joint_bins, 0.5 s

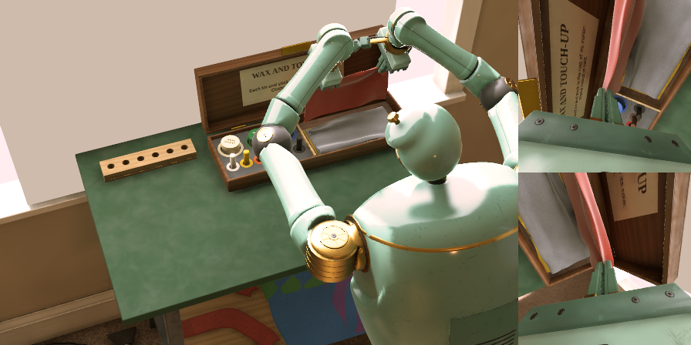R joints 109 23 -57 81 111 -134 7, 691 -148 972, 42 1 -91, 91 0 42, 2. L joints 114 7 -64 70 108 -129 10, 691 41 971, 42 1 -91, -91 1 -42, 2. Torso joints 130. Base. Camera -755 707 2272, 66 -23 -72, -34 -94 -2

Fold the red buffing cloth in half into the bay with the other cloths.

126 123 131 117 118 133 117 0 127 123 131 116 119 134 116 0 128 128 128 128
